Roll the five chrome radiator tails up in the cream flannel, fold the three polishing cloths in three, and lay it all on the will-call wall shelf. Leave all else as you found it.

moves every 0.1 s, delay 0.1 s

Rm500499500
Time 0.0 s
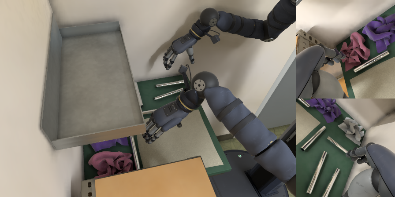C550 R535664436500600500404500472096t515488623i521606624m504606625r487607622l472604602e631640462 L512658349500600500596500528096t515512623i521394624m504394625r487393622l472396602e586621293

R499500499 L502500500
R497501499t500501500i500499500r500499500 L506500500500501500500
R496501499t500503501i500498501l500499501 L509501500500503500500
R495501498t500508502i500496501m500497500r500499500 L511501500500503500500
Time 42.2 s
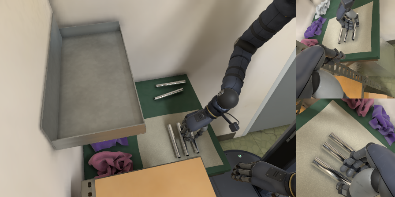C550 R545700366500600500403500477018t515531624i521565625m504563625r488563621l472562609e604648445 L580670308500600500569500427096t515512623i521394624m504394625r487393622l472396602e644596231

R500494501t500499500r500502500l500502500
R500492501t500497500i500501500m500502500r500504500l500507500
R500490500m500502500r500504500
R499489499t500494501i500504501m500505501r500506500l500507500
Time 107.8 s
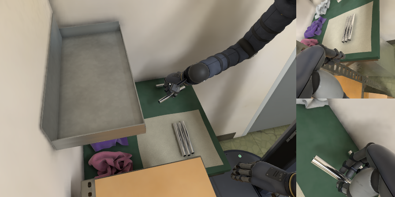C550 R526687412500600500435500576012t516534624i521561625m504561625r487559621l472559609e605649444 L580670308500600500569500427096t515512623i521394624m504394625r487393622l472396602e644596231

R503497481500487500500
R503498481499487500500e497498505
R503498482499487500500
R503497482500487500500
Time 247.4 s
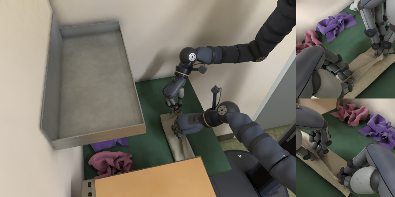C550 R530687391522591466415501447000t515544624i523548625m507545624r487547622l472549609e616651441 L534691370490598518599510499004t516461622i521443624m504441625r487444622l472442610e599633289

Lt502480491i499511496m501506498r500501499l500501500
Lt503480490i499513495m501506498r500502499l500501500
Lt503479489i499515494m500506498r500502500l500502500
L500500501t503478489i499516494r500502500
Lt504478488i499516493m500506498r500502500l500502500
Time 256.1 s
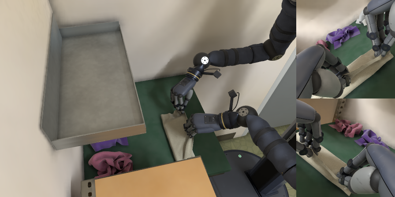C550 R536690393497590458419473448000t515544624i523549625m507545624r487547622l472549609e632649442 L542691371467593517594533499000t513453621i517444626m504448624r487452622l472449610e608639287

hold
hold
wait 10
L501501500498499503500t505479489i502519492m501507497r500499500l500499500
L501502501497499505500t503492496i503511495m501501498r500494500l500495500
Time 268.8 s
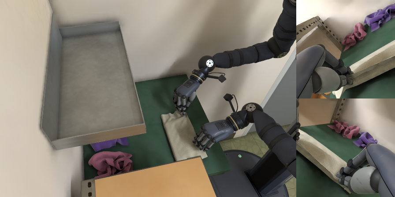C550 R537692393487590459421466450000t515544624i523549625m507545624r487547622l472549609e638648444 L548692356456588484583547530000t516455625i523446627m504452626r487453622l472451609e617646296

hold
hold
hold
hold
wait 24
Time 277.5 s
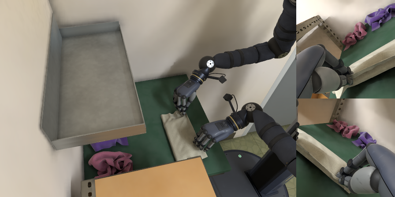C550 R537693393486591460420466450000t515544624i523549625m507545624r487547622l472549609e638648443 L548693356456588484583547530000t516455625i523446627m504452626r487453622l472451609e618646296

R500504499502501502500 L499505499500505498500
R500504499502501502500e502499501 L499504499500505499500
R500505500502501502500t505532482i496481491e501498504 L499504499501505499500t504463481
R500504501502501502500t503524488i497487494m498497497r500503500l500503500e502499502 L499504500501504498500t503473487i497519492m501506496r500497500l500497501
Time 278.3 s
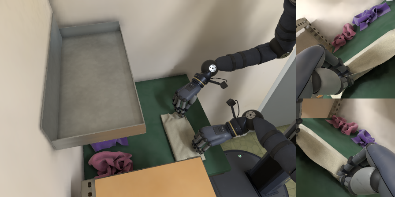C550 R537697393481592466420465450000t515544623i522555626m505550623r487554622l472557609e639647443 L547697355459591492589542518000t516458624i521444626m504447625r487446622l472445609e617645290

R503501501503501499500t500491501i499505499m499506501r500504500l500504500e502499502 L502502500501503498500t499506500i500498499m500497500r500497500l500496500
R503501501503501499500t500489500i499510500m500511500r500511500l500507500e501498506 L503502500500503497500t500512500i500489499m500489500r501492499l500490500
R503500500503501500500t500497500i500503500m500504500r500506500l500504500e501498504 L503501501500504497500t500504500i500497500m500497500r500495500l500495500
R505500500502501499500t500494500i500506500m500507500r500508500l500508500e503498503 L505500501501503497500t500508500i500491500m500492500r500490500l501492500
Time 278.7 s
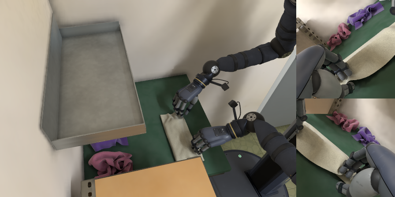C550 R538697393481594471419468450019t515530624i521564625m504563625r487563622l472564609e640647443 L548698356462592494592538513015t515468624i521438625m504438625r488440621l472437609e616643287

R508501501502501497500t500497500i500503500r500504500e505498503 L509501500502502496500t500504500i500496500m500496500r500494501
R510501502502501497500t500495500i500504500m500505500r500505500l500506500e508498500 L510501500502502496500t500506500i500494500m500494500r500493500l500494500
R510500502501501498500i500503500r500504500 L510500500502502496500r500497500
R510500502501502498500t500496500i500503500m500503500l500503500 L510500501502502496500t500504500i500496500m500496500r500496500l500496500
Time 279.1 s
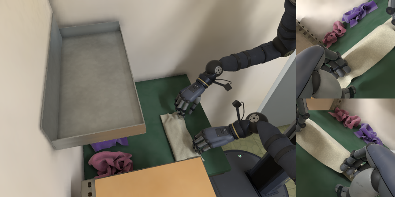C550 R543698394484595474417473451029t515525624i521569625m504569625r487570621l472572609e644646443 L553698356468595499594532510029t515475624i521431625m504431625r488431622l472429609e617643284

R509500502502502497500t500496500i500504500m500504500r500504500l500504500e507497501 L509500501502502495500t500504500i500496500m500496500r500496500l500496500
R508498501502501496500t500496500e503497505 L508497500502502495500t500504500m500496500r500496500l500496500
R506494500501501496500t500496500i500504500m500504500r500504500l500504500e501498504 L506494499503502496500t500504500i500496500m500496500r500496500l500496500
R506493500500501495500m500503500r500503500e501499503 L506493499503502496500t500504500m500497500r500497500l500497500
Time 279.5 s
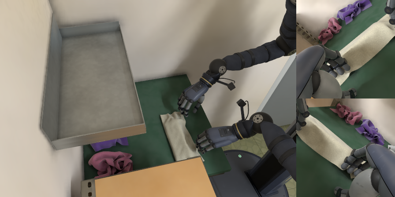C550 R546697395488596476415477452037t515521624i521572625m504573625r487573622l472575609e645645444 L556697356474597502596526509037t515479624i521427625m504427625r488427622l472425610e618642282

R506493500501501495500t500496500i500504500m500504500r500504500l500504500e500499503 L506493499502502496500t500504500i500496500m500496500r500496500l500496500
R506493500501501495500 L506493499502502495500
R506493499501501496500 L505493499503502496500
R503496500 L503495500502501498500
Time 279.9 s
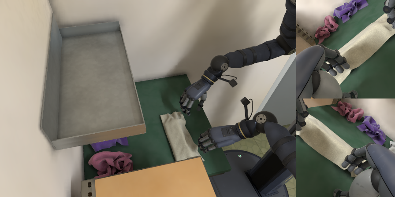C550 R549694395495597478413484453045t515517624i521577625m504577625r487577622l472579609e646644445 L559694356481598507598519506045t514483624i521423625m504423625r487422622l472421610e618641278

R501498500500500499500
hold
hold
R499498499501501500500t500498500i500502500m500501500r500502500l500502500e499500500 L501498497500501499500
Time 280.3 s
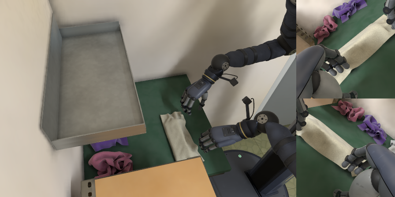C550 R549693395496597478413486453045t515517624i521577625m504577625r487578622l472580609e646644444 L560693356482598508598518506045t514483624i521423625m504423625r487422622l472421610e618640277

R498495497t500496500i500504500m500504500r500504500l500504500e497501500 L502496494500503498500
R498492496502502499500m500503500r500503500e496502499 L503494490499504498500
R498491495503503499500t500497500i500503500m500504500r500503500l501503500e496502497 L505492488499504498500
R497489494503503499500t500496500i500504500m500504500r500504500l501503500e494503498 L506490486499505497500
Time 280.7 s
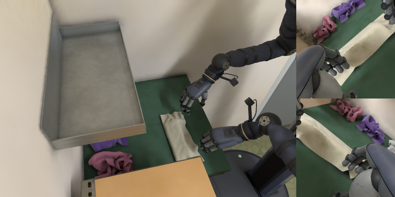C550 R549690394496598480411488455052t515513624i521580625m504580625r487581622l472583609e645645444 L561691353485599508599515502045t514483624i521423625m504423625r487422622l472421610e618638273

R496487493504504498500l500503500e491504499 L507488485499506497500
R495486492504504498500t500494500i500505500m500505500r500506500l500505500e487504499 L508487483499507496500
R495486490504504498500t501497500i500503500m500503500r500503500l500503500e486505497 L508486481498508496500
R493490486504504498500t501494500i500506500m500506500r500506500l500504499e485508490 L508486479498509496500
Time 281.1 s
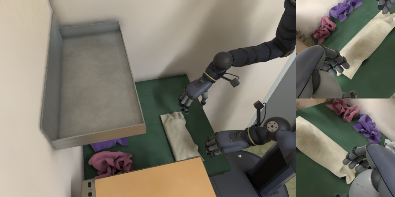C550 R547685391498599486409492460062t514508624i521585625m504585625r487586622l472589609e641646443 L564686346490599507599510492045t514483624i521423625m504423625r487422622l472421610e618633264

R491495484503503498500t500497500i500503500m500503500r500502500e482509488 L508487479499510497500
R491498483503503498500t500493500i500506500m500506500r500506500l500505498e479507492 L508489479499510498500
R491498483503503498500t500497500i500502500m500503500r500502500l500504499e477506495 L509491480499511498500
R491497484503503498500t500493500i500507500m500507500r500507500l500507497e476505496 L509492480498512499500
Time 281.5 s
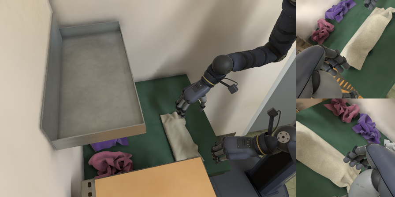C550 R543683384500600491406497465073t515503624i521591625m504591625r487591622l473591608e634650439 L568680336495600506597506477045t514483624i521423625m504423625r487422622l472421610e620623253

R491497484503503498500t500497500i500503500m500503500r500503500l500503499e476504494 L508492479498512499500
R490497483503503498500t500493500i500507500m500507500r500507500l500506497e478505489 L508492479499512499500
R490498483502503498500t500497500i500503500m500503500r500503500l500503499e478504488 L509492479499512499500
R491500483502503498500t500494500i500503501m500506500r500507500l500505498e477502492 L509492479499512499500
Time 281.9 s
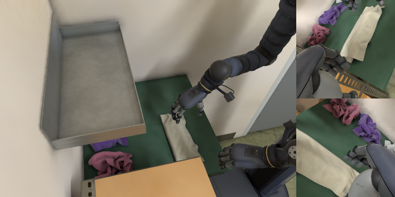C550 R539682377503600496405502469086t515496624i521598625m504597625r487598622l473597606e623652436 L572677327497600504591504459045t514483624i521423625m504423625r487422622l472421610e624612243

R492501484502503499500i500503500r500504500e477501494 L509493480499512498500
R492505486502503499500t500496500i500505500m500505500r500505500l500504498e482501492 L509493480498513499500
R493509487502502499500t500497499i500505499m501504500r500504500l499504498e483500493 L508492480498512499500
R494510487502502499500e482499497 L508492481499511499500
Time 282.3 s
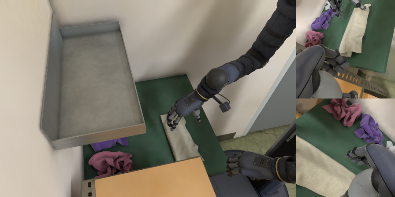C550 R535683370505600499404505474096t515491624i521603625m503603625r487604622l473601604e614653432 L576674318499600502581502442045t514483624i521423625m504423625r487422622l472421610e629601235

R494509489501502499500t500497499i500502499m500502500l500502499e482498500 L508493483499510499500
R494508491501501499500e487499497 L506494486499509499500
R495507493501501499500m500502500r501501500l500501499e493500493 L505495488499507500500
R497505494m500501500e494500495 L504496491500505500500
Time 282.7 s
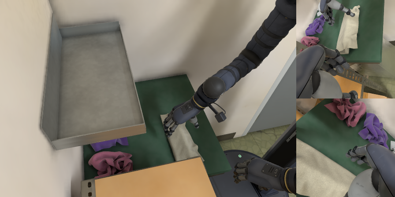C550 R533687365507600501403507476096t515488623i521605624m504605626r487606622l472604603e606652431 L579671311500600500572500430045t514483624i521423625m504423625r487422622l472421610e633590231

R498503495500501500500e493499500 L503497493500504500500
hold
hold
R500500500
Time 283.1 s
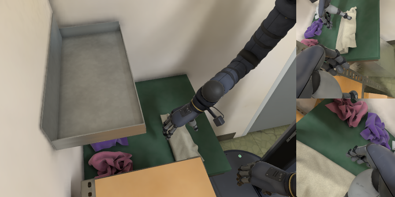C550 R532688364507600501403507477096t515488623i522606624m504606626r488607622l473601604e604652430 L580670308500600500569500427045t514483624i521423625m504423625r487422622l472421610e636587230

hold
R500500500
hold
hold
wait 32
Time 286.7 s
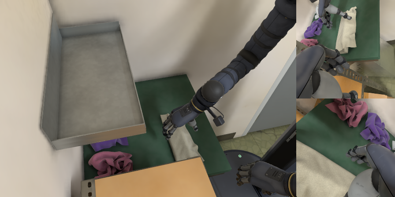C550 R532689364507600501403507477096t515488623i522606624m504606626r488607622l472603603e604652430 L580670308500600500569500427045t514483624i521423625m504423625r487422622l472421610e635587230

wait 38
R500503500
R500506500
R500510500
R500512500
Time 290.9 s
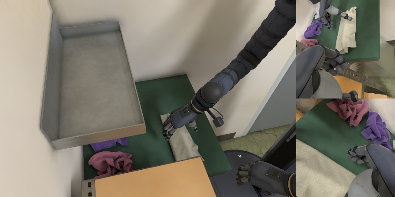C550 R532690364507600501403507477096t515488623i522606624m504606626r488607622l472603603e604652430 L580670308500600500569500427045t514483624i521423625m504423625r487422622l472421610e635587230

R500513500
R500513500
R500513500
R500512500
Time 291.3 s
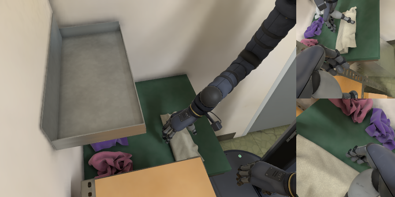C550 R532696364507600501403507477096t515488623i522606624m504606626r488607622l472603603e605652430 L580670308500600500569500427045t514483624i521423625m504423625r487422622l472421610e635587230

R500510500
R500508500t500502501i500498501m500497500r500497500l500499500
hold
R499501499t500505501i499495501m500497499r500496500l500498501
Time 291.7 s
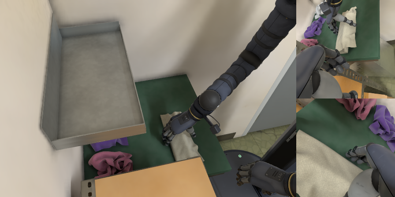C550 R532701364507600501403507477096t515488623i521605624m504605626r488605622l472601604e606652429 L580670308500600500569500427045t514483624i521423625m504423625r487422622l472421610e635587230

R498500499t500505502i499497501m500501500r500497500
Rt500512503i500494502m500500501r500495500l499499500
R499500500501500500500t500503501i500498500m500499500
R499500500t500505501i500496501m500496500r499495500l500499501
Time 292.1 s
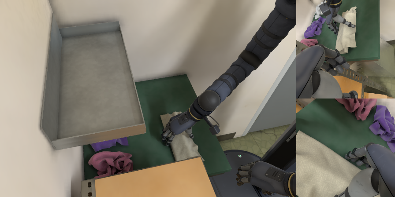C550 R531701363507600501403507477089t515497626i521600626m504604626r488600622l473597606e605652429 L580670308500600500569500427045t514483624i521423625m504423625r487422622l472421610e635587230

R499500500t500496498i500502499m500499499r499498500
R499500500t500499499i500499499m500495500r500496500l500499501
R498500500t500500499i500497498m500495500r500496500
Rt500503500m500495500
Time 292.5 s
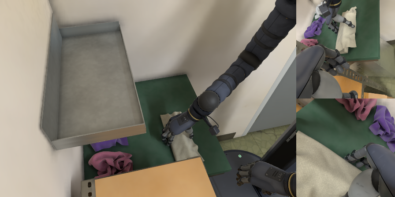C550 R531701363507600502403507477085t515496625i521594628m504599625r487596622l473596607e605652429 L580670308500600500569500427045t514483624i521423625m504423625r487422622l472421610e635587230

Rt500504500m500495500
R500499500t500504500m500495500r500497500l499499500
Ri500498500m500495500
Ri500499500m500499500r500497500l499499500
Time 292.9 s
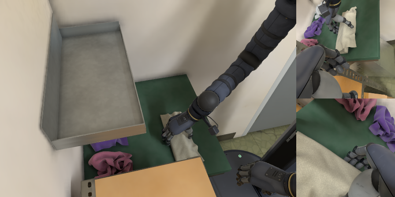C550 R530700363507600502403507477076t515501625i521592625m504593625r487592622l473591609e605652428 L580670308500600500569500427045t514483624i521423625m504423625r487422622l472421610e635587230

Rt500508500i500494500m500498500r500495500l500499500
Rt500516500i500490500m500496500r500495500l500499500
Rt501521499i500488500m500494500r500495500
Ri500488500m500493500r500495500l499499499
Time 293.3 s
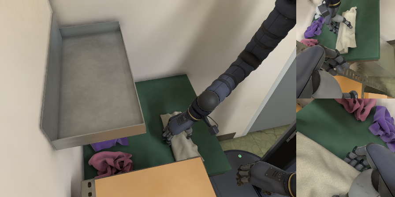C550 R530700363507600502403507477067t515507625i521588625m504589625r487588622l474585610e605652428 L580670308500600500569500427045t514483624i521423625m504423625r487422622l472421610e635587230

Rt501515499i500489500r500494500l499500499
Rt501512500i500490500l499500498 L500500500
Rt500509500i500492500m500496500r500494500
Rt500507500i500494500m500498500l499501498
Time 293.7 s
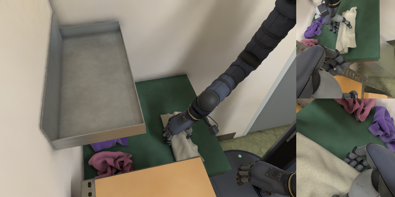C550 R530700363507600502403507477065t515507625i521587625m504587626r487586622l473582611e604652428 L580670308500600500569500427045t514483624i521423625m504423625r487422622l472421610e635587230

Rt500505500i500495500
Ri500496500
Rt500505500
Rt500504500
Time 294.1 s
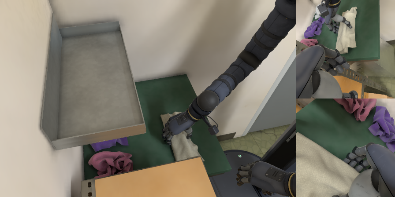C550 R530700363507600502403507477066t515506625i521587625m504587626r487585622l472583609e604652428 L580670308500600500569500427045t514483624i521423625m504423625r487422622l472421610e635587230

hold
Ri500497500m500499500
Rt500504500
Rt500505500i500496500
R501502501499500500500t500508500i500495500m500498500
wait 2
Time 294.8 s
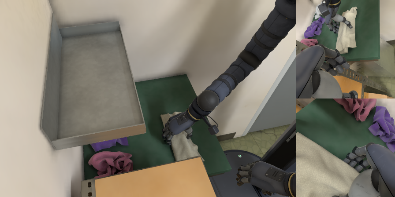C550 R530700363507600501403507477066t515505624i521586625m504587626r487585622l472583609e605652429 L580670308500600500569500427045t514483624i521423625m504423625r487422622l472421610e635587230

hold
hold
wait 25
R502503501500500501500t500507500r500497500
R503503501500500502500t500503500i500499500m500501499r500501500l501502500
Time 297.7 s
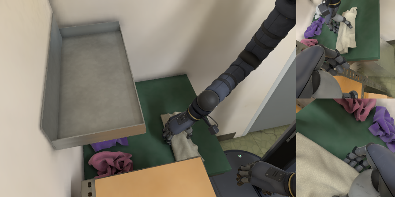C550 R530700363507600501403507477066t515505624i521586625m504587626r487585622l472583609e605652429 L580670308500600500569500427045t514483624i521423625m504423625r487422622l472421610e635587230

R504503501500500503500t500498500i500504500m500505500r500506500l500509499
R504503501499500503500t500497500i500505500r500507500l501507500
R503503501499500503500t500492500i500508500m500508500r500510500l500507498
R503502501499500504500t500494500i500507500m500505500r500508500l500506498
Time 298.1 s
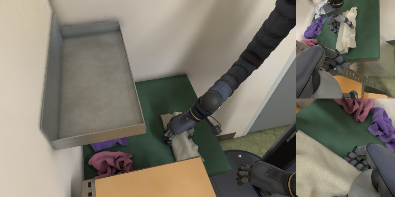C550 R531701363502600501403503477073t515503624i521591625m504591626r487592622l473592608e607652430 L580670308500600500569500427045t514483624i521423625m504423625r487422622l472421610e635587230

R502501500i500503500
R500501500499500502500r501500500l499505498
Rr500498500
hold
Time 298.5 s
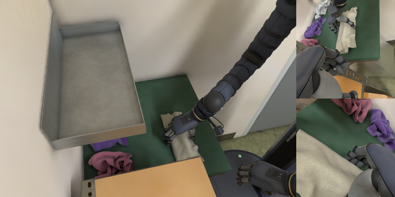C550 R532702364498600499403498477083t515497624i521596625m504596626r488597622l473595607e609653431 L580670308500600500569500427045t514483624i521423625m504423625r487422622l472421610e635587230

Rt500503500i500497500m500497500r500497500l500499500
Rt500509501i500496501m500498500r500494500l500497501
Rt501519501i500491501m500495500
R499501500t501523500i500489500m500494499r500495500l499499500
R499501500t501523499i500489500
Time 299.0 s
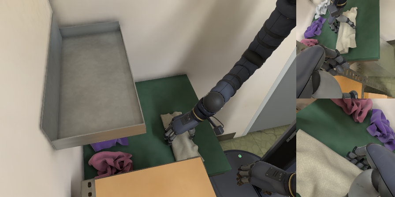C550 R532702364499600499403499477075t515502625i521592626m504593626r487592622l473590609e609652431 L580670308500600500569500427045t514483624i521423625m504423625r487422622l472421610e635587230

R498501500t501520499i500490500m500494500r500496500l499500500
Rt501519498i500489500m500494500r500495500l499500500
R497501500
R497501499t501523498i500488500m500494500
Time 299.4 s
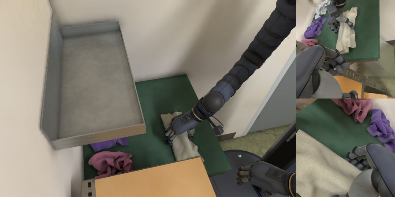C550 R532702364499600499403499477067t515507625i521589626m504590625r487589622l473586610e609652431 L580670308500600500569500427045t514483624i521423625m504423625r487422622l472421610e635587230

Rt501527497i500487499m500493499r500496500l500501499
R498501500r500496500l500501499
Rt502528497i500487499m500493499l500501499
Rr500496500l499502498
